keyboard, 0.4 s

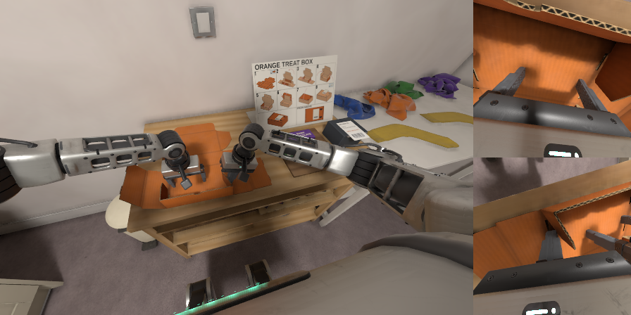R -25 493 309, -32 94 -8, -92 -33 -21, 0. L -176 501 310, -2 100 9, -98 0 -22, 100. Base. Head -15 50. Camera 517, 0 76 64, 100 0 0

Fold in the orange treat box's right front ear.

R> a30 s30
